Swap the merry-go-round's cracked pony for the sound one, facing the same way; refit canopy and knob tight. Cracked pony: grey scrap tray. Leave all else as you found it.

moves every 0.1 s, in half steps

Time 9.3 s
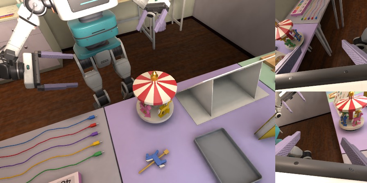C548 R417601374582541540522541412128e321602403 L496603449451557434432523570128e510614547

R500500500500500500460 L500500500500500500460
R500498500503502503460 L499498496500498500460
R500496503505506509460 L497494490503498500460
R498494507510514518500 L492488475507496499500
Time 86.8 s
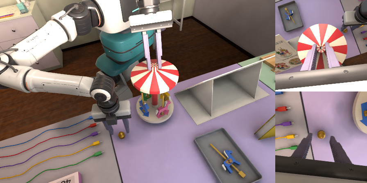C548 R461647322500600500600500506056e388564333 L500590353505591459401500487025e559546419

L500510500
L500510500
L500510500
L500510500
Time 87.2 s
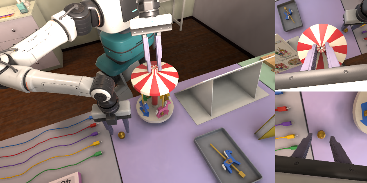C548 R461647322500600500600500506056e388564333 L501593353505591459401500487025e559547419

L498508501
L498504501
L500502500
L500500500
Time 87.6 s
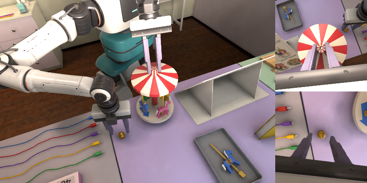C548 R461647322500600500600500506056e388564333 L500594353505591459401500487025e559548419

hold
hold
L500508500
L500520500
L500530500
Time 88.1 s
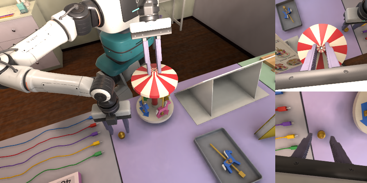C548 R461647322500600500600500506056e388564333 L500596353505591459401500487025e560549419

L500530500
L500524500
L500516500
L500510500
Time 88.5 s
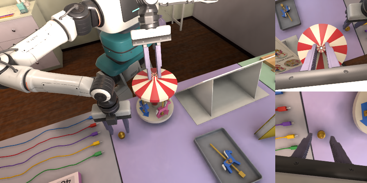C548 R461646322500600500600500506056e388564333 L500602353505591459401500487025e560552419

L500506500
hold
L498500501
hold
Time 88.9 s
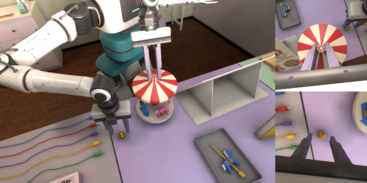C548 R461647322500600500600500506056e388564333 L500603353505591459401500487025e560553419

hold
L500500500
L500504500
L500508500
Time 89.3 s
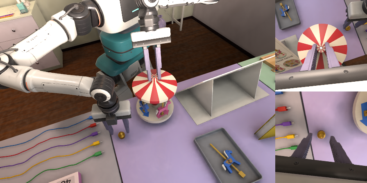C548 R461647322500600500600500506056e388564333 L500603353505591459401500487025e560553419

L501510502
L501510502
L500510500
L500506500
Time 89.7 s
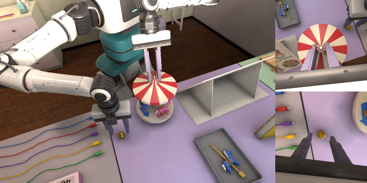C548 R461647322500600500600500506056e388564333 L500606353505591459401499487025e561554419

L500502500
hold
hold
R500508500 L500500500500514500500
R501516502 L500500500500528500500
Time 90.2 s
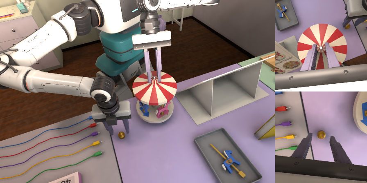C548 R461648322500600500600500506056e388564332 L500606353502591459400500494025e561554420

R501526502 L500500500500542500500
R500532500 L497500500500554500500
R499532498 L497500500500558500500
R500526500 L497500500500560500500
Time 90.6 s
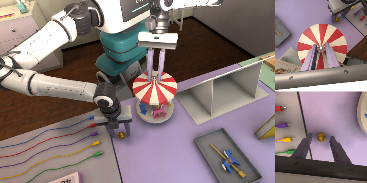C548 R461654322500600500600500506056e389565332 L500606353486591462406500534025e567557424

R500518500 L497500500500560500500
R502512499500500500460 L498500501500560500500
R500506500500500500460 L498500501499560498500
R500502500500500500460 L498500501499560498500
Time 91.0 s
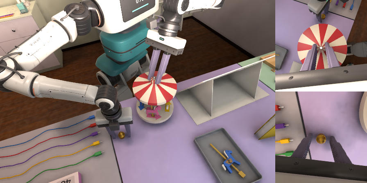C548 R461656322500600500600500506056e390566331 L499606353470591472431499572025e569561426

L498500501499560498500
L498500501500560500500
R500500500500500500465 L498500501500560500500
L500500503497558500500
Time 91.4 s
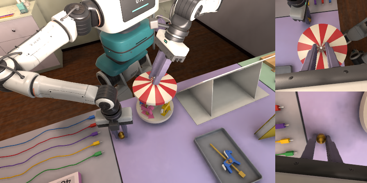C548 R461656322500600500600500506029e390566331 L499606353461591489470499595025e566562423

L498500501497546500500
L498500501499528498500
L500500500499504498500
L502500499500484500500
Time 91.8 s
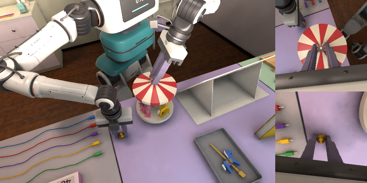C548 R461656322500600500600500506029e390566331 L499606354460591493483500599025e563562421

L502500499500476500500
L500500500500476500527
L500500500500486500500
hold
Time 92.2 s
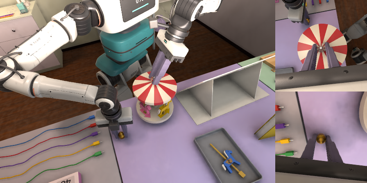C548 R461656322500600500600500506029e390566331 L499606353461591488470500596025e565562423

hold
hold
hold
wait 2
R500482500 L503492500
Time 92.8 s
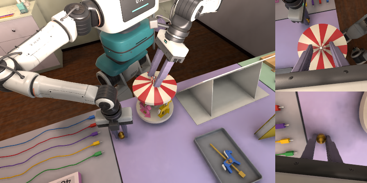C548 R461656322500600500600500506029e390566331 L499606353461591488470500596052e565562423

R504460502500496500500 L507482502
R518438503500484500500 L514464504
R534422503500472500500 L521450506500498500500
R541414505501464502500 L534448513498496501500
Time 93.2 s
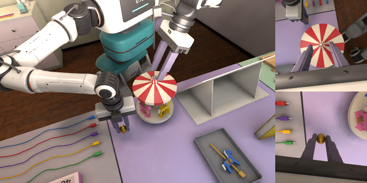C548 R465644323501600500598499518029e391565331 L502598354461591488470500595052e566558424

R545414507501462502500 L548456520498494504500
R545414507500462500500 L565466529498490504500
R544414505500462500500 L579474536497486505500
R545414507500462500500e551482476 L583478540496484508500e556516568
